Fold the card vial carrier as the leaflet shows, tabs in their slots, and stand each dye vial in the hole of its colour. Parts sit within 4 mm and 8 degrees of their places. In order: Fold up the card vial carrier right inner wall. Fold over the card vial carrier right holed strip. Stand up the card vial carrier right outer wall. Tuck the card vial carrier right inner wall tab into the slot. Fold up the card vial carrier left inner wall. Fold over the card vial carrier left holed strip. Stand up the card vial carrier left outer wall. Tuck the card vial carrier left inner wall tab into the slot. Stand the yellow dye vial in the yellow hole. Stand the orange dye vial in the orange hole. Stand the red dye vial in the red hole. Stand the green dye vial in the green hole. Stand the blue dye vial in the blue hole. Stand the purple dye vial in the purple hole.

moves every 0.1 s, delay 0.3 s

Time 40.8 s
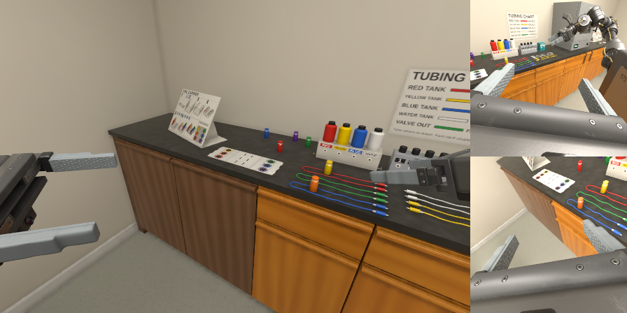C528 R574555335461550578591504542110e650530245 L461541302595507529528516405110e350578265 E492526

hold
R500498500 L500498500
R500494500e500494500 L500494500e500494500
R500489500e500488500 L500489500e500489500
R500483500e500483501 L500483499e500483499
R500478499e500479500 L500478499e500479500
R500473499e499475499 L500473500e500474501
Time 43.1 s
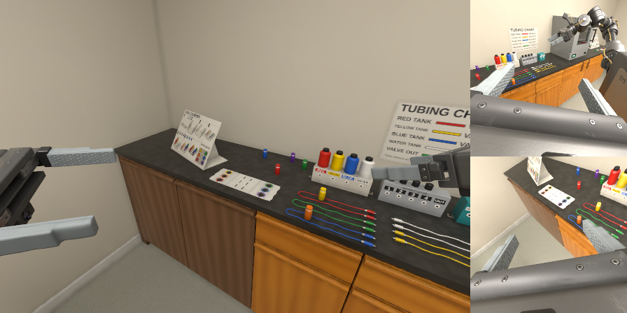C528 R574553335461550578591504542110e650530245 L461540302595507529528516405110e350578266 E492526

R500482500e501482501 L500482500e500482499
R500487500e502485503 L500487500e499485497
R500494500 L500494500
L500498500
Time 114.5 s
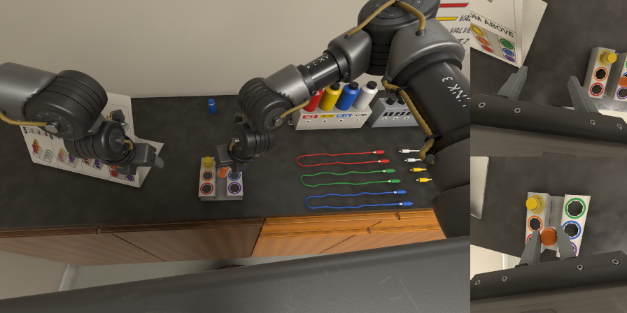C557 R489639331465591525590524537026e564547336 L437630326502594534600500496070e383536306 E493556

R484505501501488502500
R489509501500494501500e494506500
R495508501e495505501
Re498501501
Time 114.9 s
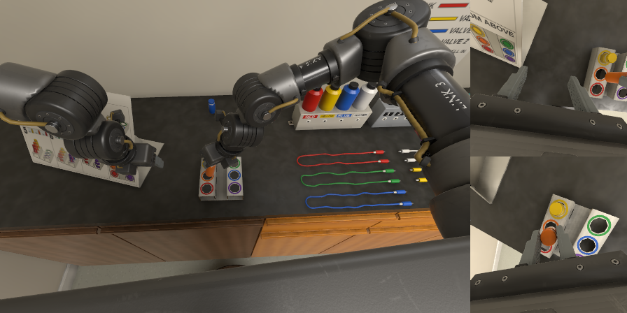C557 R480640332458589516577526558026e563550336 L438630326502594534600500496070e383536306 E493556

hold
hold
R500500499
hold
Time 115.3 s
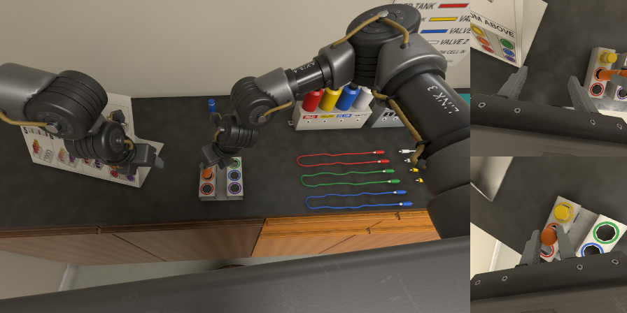C557 R478643332457589515575526561026e562553336 L438631326502594534600499496070e383536306 E493556

hold
R500500499
hold
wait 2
R500503500
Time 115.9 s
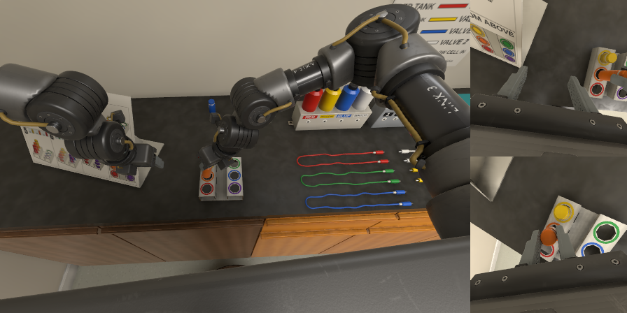C557 R478643332457589515575526561026e562553336 L438631326502594534600499496070e383536306 E493556

R501507500501499500500
R502507501502499499500
R502503502503500497500
R500502500506500493500
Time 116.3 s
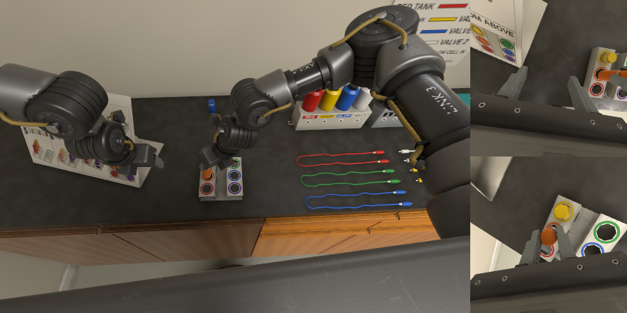C557 R478643332457589515575526561026e561553336 L438631326502594534600500496070e383536306 E493556

R497503497508500489500
R495506495510500488500
R495509496510500488500
R497512498507500492500
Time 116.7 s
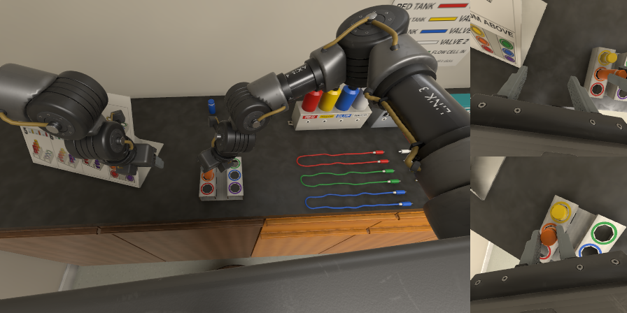C557 R478645332463591520576518563026e557553336 L437631326502594534600500496070e383536306 E493556

R499514499
R501514500
R501511500
hold
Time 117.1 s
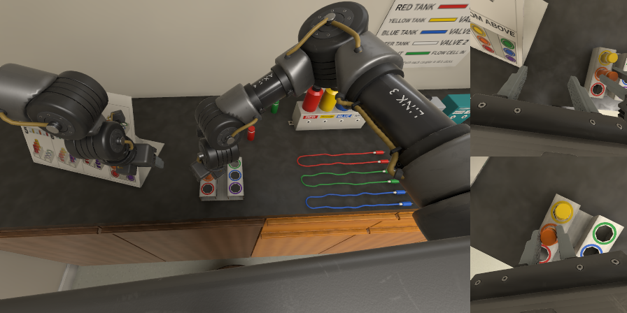C557 R477649331475592530577500564026e542551334 L438631326502594534600499496070e384536306 E493556

R500502499
hold
hold
hold
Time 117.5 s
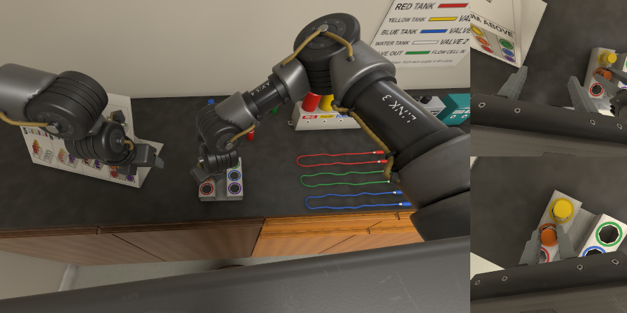C557 R476653331475592530577500564026e540555333 L437631326502594534600500496070e383536306 E493556

hold
R501499501
hold
hold
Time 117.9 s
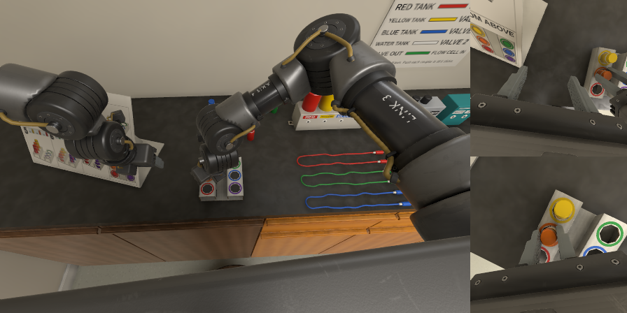C557 R477653331475592530577500564026e540555334 L438631326502594534600500496070e383536306 E493556

hold
hold
R501500500500500500518
hold
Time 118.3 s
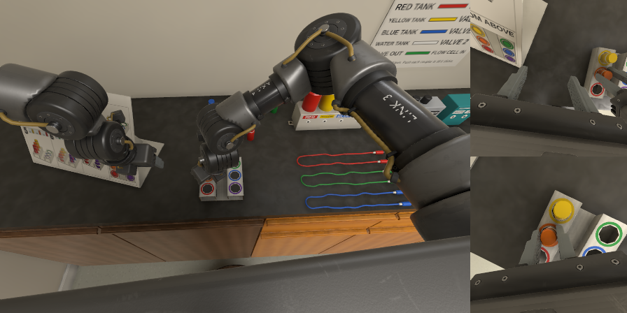C557 R477653331475592530577500564026e541555334 L438631326502594534600499496070e383536306 E493556

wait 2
R500498500
R500487500
R501474501500500500518
R506466508500502500500e509470501
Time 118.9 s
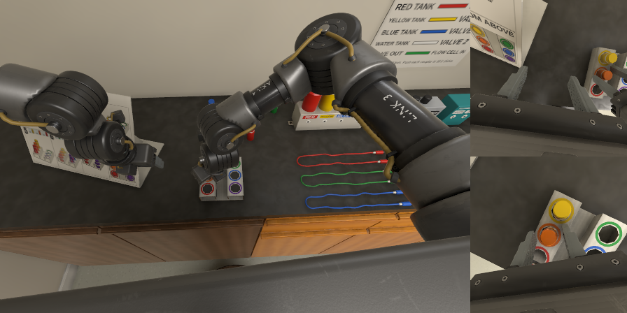C557 R477653331475592530577500564044e541555334 L438631326502594534600500496070e383536306 E493556

R513468517500504500500e518471502
R522481528501505500500e528483504
R529495537501507500500e535496505
R533502541501508501500e535499504
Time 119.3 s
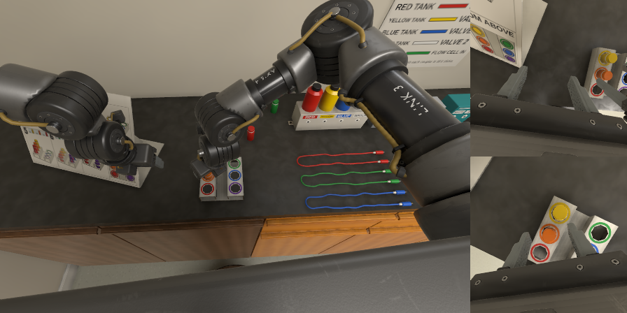C557 R478645332475592530578500563062e542548334 L438631326502594534600499496070e383536306 E493556

R534503543501508501500
R533502542501507501500
R532502541501508500500
R533503541501508500500
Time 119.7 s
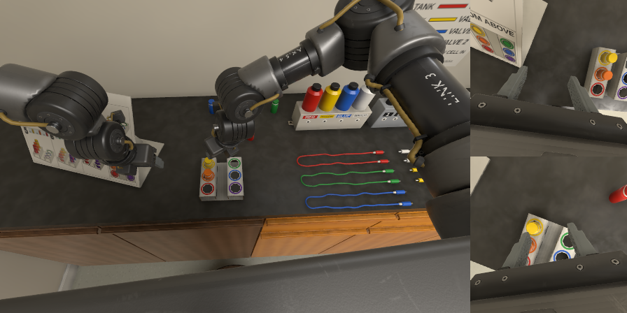C557 R489640346478592533583500555062e555543336 L438631326502594534600499496070e383536306 E493556

R532502541501508500500
R532504540501508501500
R529505535501508501500
R520510524
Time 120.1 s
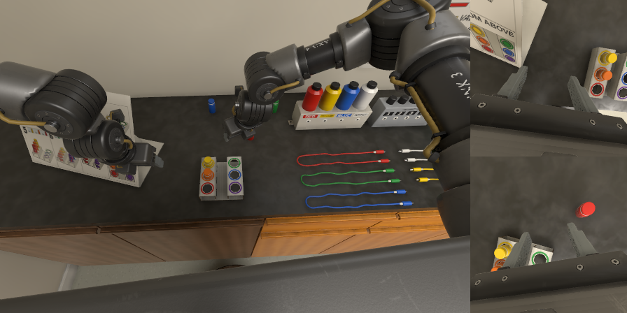C557 R502640363481591537589500546062e568544336 L438630326502594534600499496070e383535306 E493556

R511512514
R503509505
hold
hold
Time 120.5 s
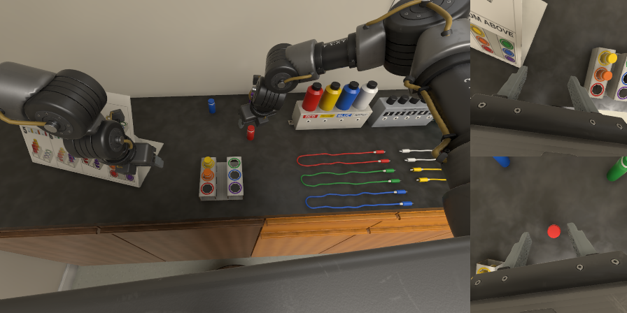C557 R514643377484591539593500537062e575547335 L437630326502594534600500496070e383536306 E493556

hold
hold
hold
hold
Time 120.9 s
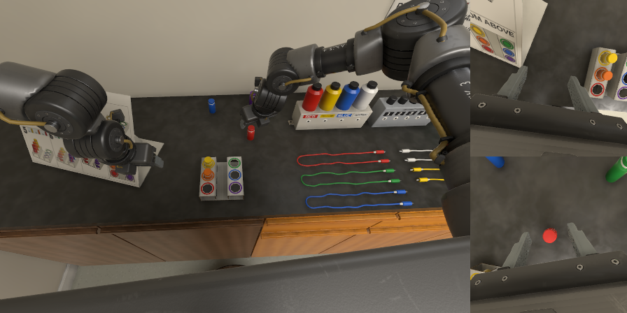C557 R515645378484591539593500537062e576549335 L438630326502594534600499496070e383535306 E493556

R499500499
hold
hold
hold
R500507499
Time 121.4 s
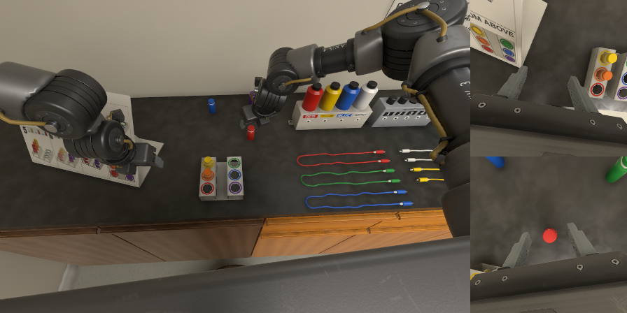C557 R515645378484591539593500537062e576549335 L438630326502594534600500496070e383536306 E493556

R499514498e494507502
R499518499
R500516500500500499488
R501512499
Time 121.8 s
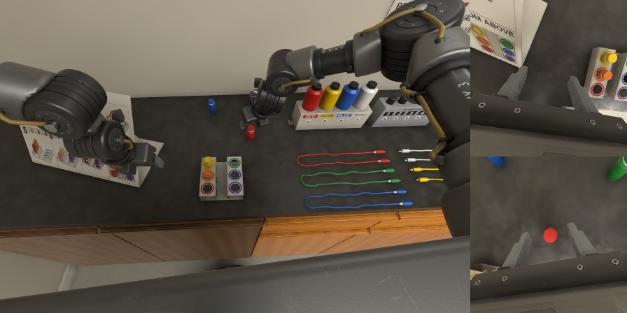C557 R514647378484591539593500537062e576550336 L437630326502594534600500496070e383536306 E493556

R500507500
hold
hold
hold
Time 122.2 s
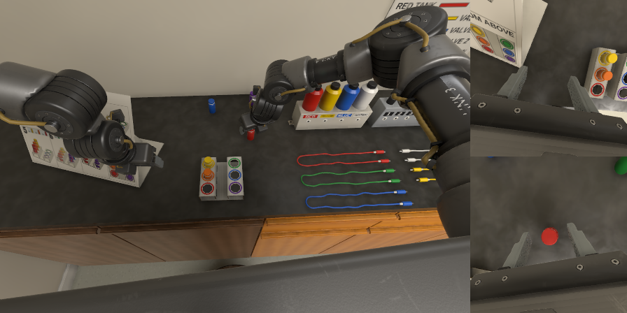C557 R514653378485591539593499537054e574553336 L438630326502594534600499496070e383536306 E493556

R500500499500500500464
hold
hold
R501500500
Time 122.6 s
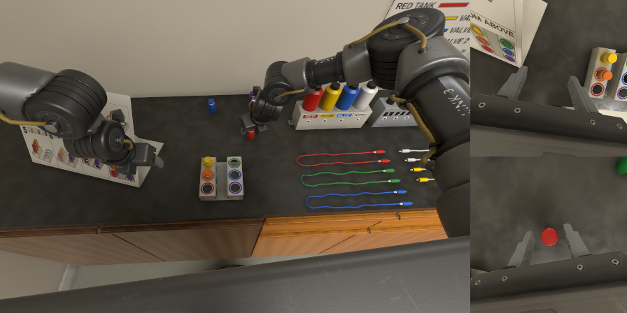C557 R514653378485591539593500537043e573554336 L438630326502594534600500496070e383536306 E493556

hold
hold
hold
R500486500
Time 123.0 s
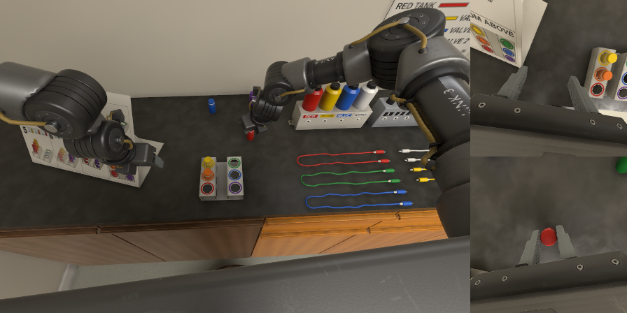C557 R514653378485591539593500537026e573554336 L438630326502594534600500496070e383536306 E493556

R499471499
R497458496
R494455489500500501500
R485465476498497503500
R476480462497494504500e498486499
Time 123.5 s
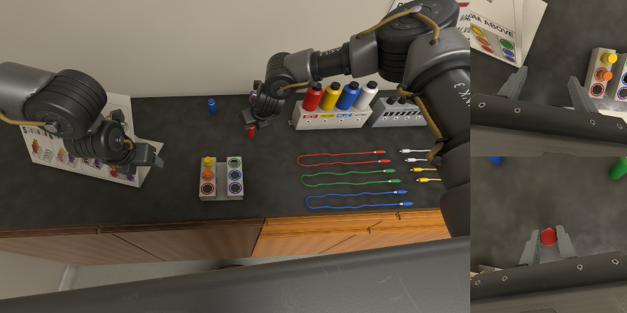C557 R514646377485591539593500537026e574550335 L437630326502594534600500496070e383536305 E493556

R471493454496492505500e494493500
R469498452496492506500
R470501452496493506500
R470500452497493505500
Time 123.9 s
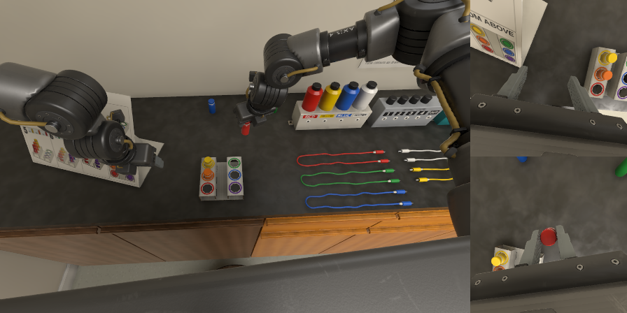C557 R507634366479591536591504542026e576542335 L437631326502594534600500496070e383536306 E493556

R470500452497492505500
R470500451496492506500e480505502
R470499452496493506500
R471500453497493505500
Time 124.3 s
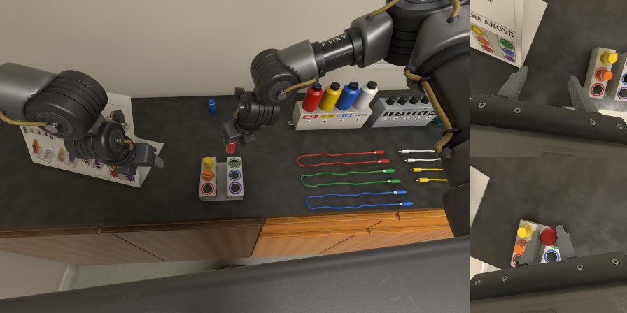C557 R494634346468590529585513551026e571542335 L437631326502594534600500496070e383536306 E493556

R475507459497494504500
R479513466497495504500
R488519480498497503500
R496521492
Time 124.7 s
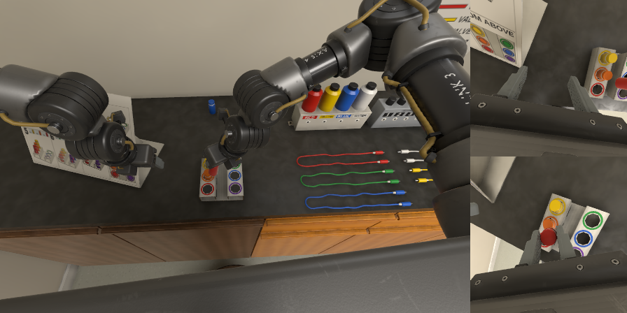C557 R482635327459589522578522558026e562545336 L437631326502594534600500496070e383537306 E493556

R501515500
R501506501
hold
hold
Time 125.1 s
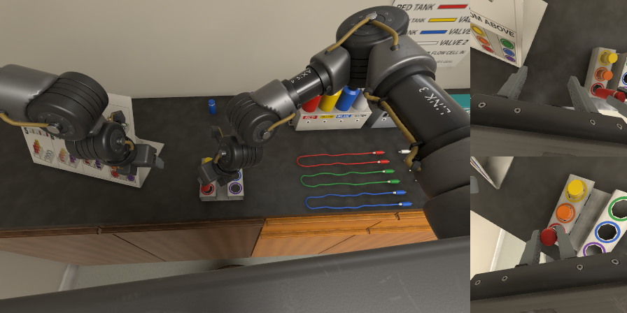C557 R478642320456588518575526561026e558553336 L438631326502594534600499496070e383536306 E493556

R500503499
R502506500501499500500
R503506501502499498500e495500501
R503504502503500496500e487495499
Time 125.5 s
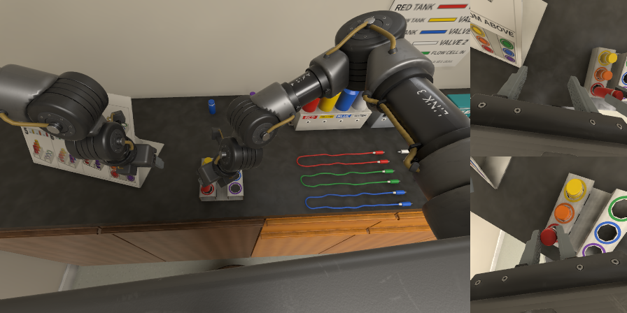C557 R478643320455588518575526560026e558555336 L438631326502594534600499496070e383536306 E493556

R500503500505500493500e471487498
R497503498508500490500
R495506496510500488500
R494509496510500488500
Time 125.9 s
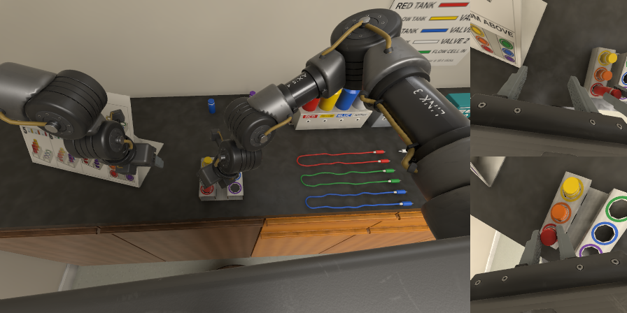C557 R478644321459589521576521562026e555554336 L437630326502594534600500496070e383536306 E493556

R497512497507500492500
R499514499
R501514500
R502510500
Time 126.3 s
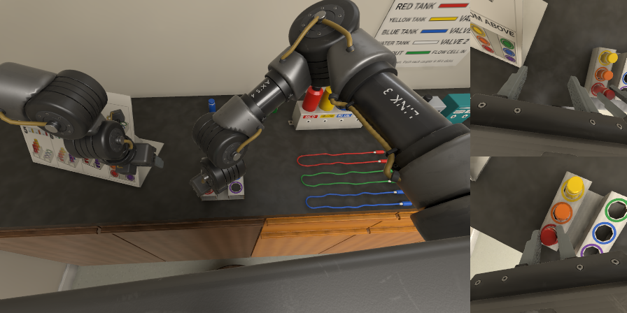C557 R477648319473591532577501564026e537550333 L438630326502594534600499496070e384536306 E493556

R501505500
hold
hold
hold
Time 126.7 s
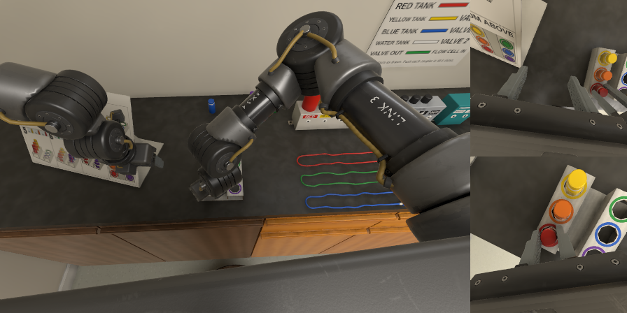C557 R477652319474591533577499563026e532554331 L437630326502594534600500496070e383536305 E493556

R501500500500500500518
R501500500
hold
hold
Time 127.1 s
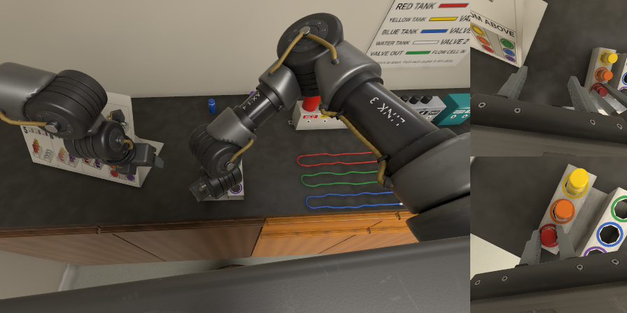C557 R477653319474591533577499563026e533554332 L438630326502594534600499496070e383536306 E493556

R499497500
R500485500
R501472502500501500518
R508466511500503500500
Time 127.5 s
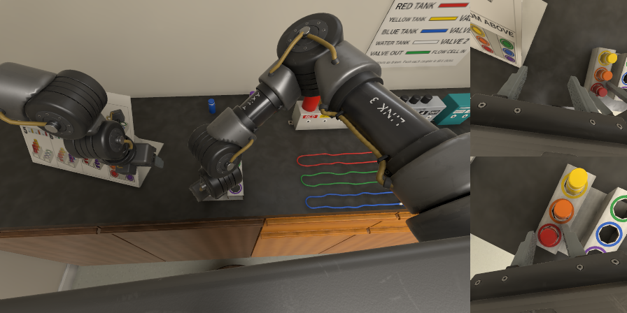C557 R477653319474591533577499563044e533554332 L438630326502594534600500496070e383536306 E493556

R516469522500505500500
R524482535500507500500
R529495544500508500500
R532501548501509500500e544500508
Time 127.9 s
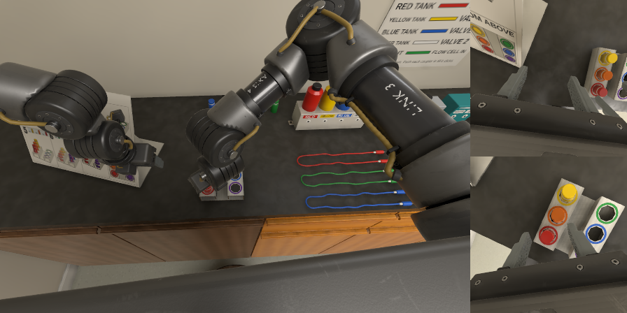C557 R479642322474591534579499561062e535546332 L438630326502594534600499496070e383536306 E493556

R533502548501509501500e543500506
R533501547501509501500e540501504
R532501546501509500500e535502502
R532501547500510500500e533502500
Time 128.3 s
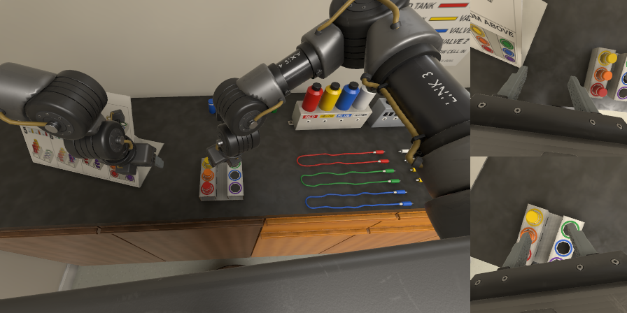C557 R491639340478590537586499552062e550543335 L437631326502594534600500496070e383536305 E493556

R532501548500510500500e529501499
R533501548501510500500
R532501548501509500500
R533502547501509501500
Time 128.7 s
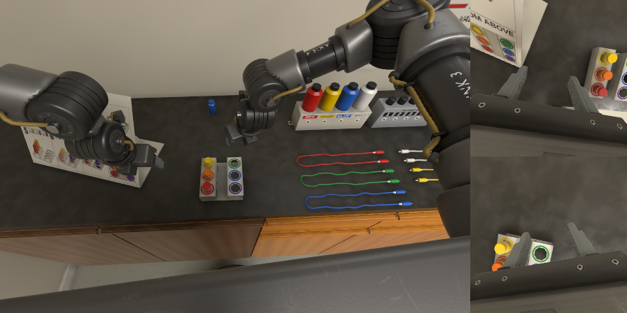C557 R504640359483590540592500539062e566543336 L438631326502594534600499496070e383536306 E493556

R532501546501509501500
R532501546501510500500
R532501547501510500500
R532501547501509500500
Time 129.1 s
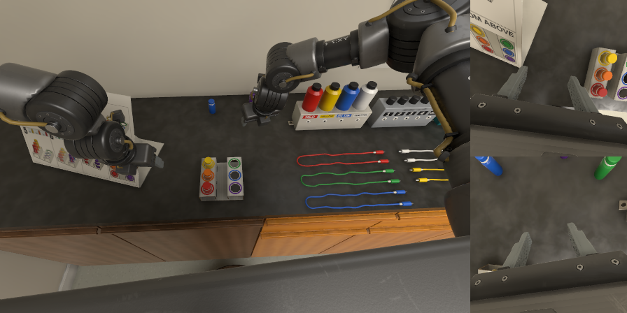C557 R518641379488590542596500527062e576545335 L438631326502594534600499496070e383536306 E493556

R532501547501509500500e498506500
R530502544501510500500e490508502
R528503540501510500500
R520508530
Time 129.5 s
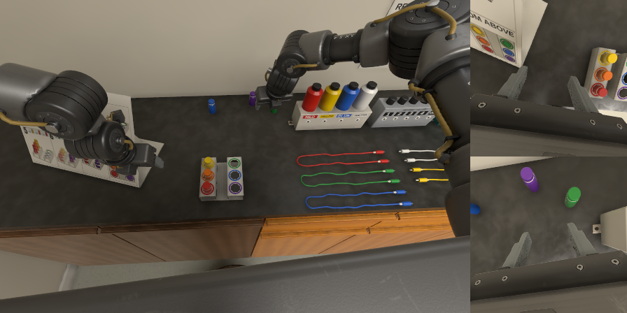C557 R531641398494589544599500514062e579548335 L438631326502594534600500496070e383536306 E493556

R511513517501502500500
R504510507
R501504502
hold
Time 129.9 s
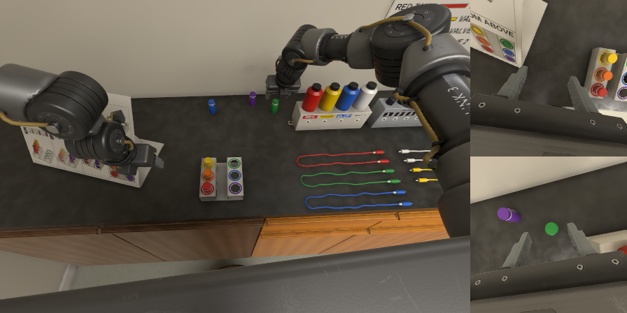C557 R541644412499589545600500503062e574553336 L437631326502594534600500496070e383536306 E493556

hold
R499507502
R499514505
R499518503e493519501
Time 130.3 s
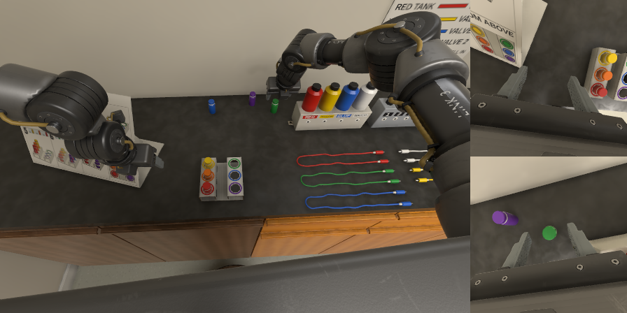C557 R542646414499589546600500503062e573556336 L437631326502594534600500496070e383536306 E493556

R499517501500500500488e497518499
R500512500
R500506500
hold
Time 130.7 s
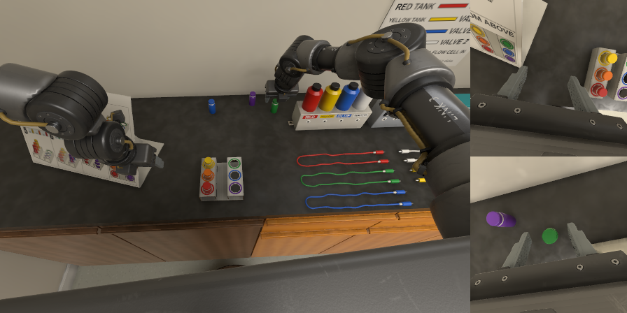C557 R542651415499589546600500503062e571560336 L438631326502594534600499496070e383536306 E493556

R500501499
hold
R500500500500500500464
hold
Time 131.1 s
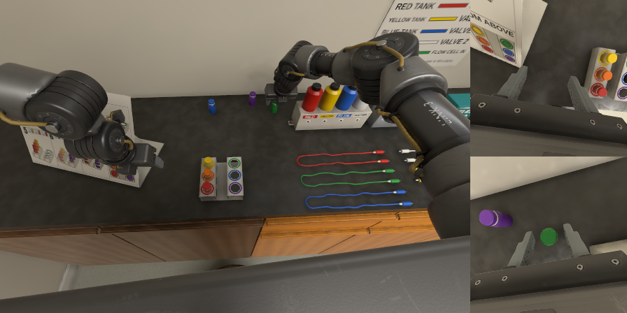C557 R542654415499589546600500503050e570563336 L437630326502594534600500496070e383536306 E493556

hold
hold
R500500500
hold
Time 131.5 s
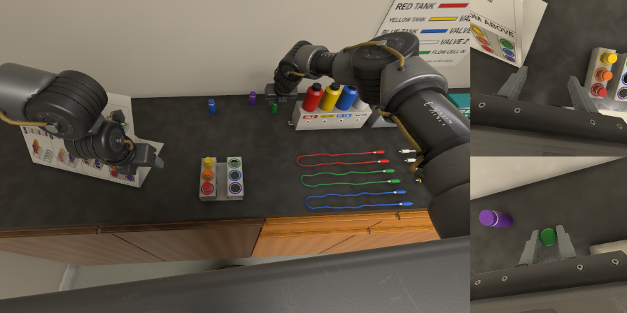C557 R542654415499589546600500503026e570563336 L437631326502594534600500496070e383536306 E493556

hold
R500485500
R499470497
R493462487499498502500
R484468472498494503500
R477480460498491504500
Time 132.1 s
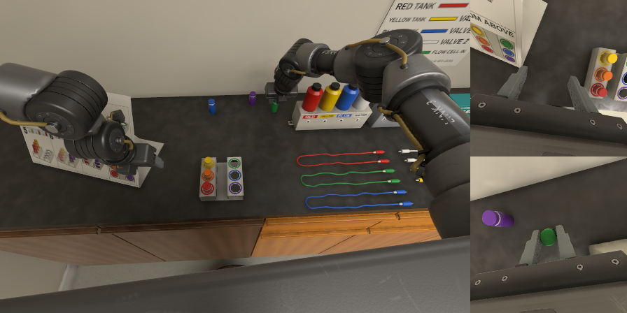C557 R542650415499589546600500503026e571562335 L437631326502594534600500496070e383536306 E493556

R473492452498490505500
R471500450498490505500
R470501449498489505500
R470501449498488506500e513496497
